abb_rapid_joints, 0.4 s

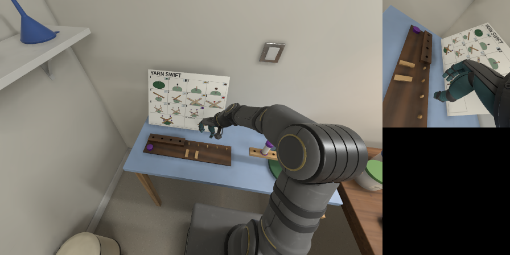R joints 6 19 21 113 41 28 -76, 471 175 111, 0 0 -100, 57 82 0, 40, tips 13 13 105, 18 65 106, 3 66 105. Torso joints 514. Base. Camera 16 172 682, 64 11 -76, 17 -99 0
MoveAbsJ [6.1,18.6,20.8,112.7,41.0,27.7,-76.0], vmax, fine, tool0;
g_MoveTo 40.0;
Set_thumb [12.6,12.9,105.0];
Set_index [18.1,65.3,105.7];
Set_middle [3.0,65.8,105.4];
Set_torso [514.1];
Set_base [0.0,0.0,0.0];

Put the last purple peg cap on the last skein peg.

MoveAbsJ [-7.6,27.9,23.0,105.1,33.8,24.6,-70.5], vmax, fine, tool0;
g_MoveTo 40.1;
Set_thumb [12.7,12.6,105.0];
Set_index [18.1,65.8,105.9];
Set_middle [3.0,65.9,105.4];
Set_base [0.2,0.0,0.0];
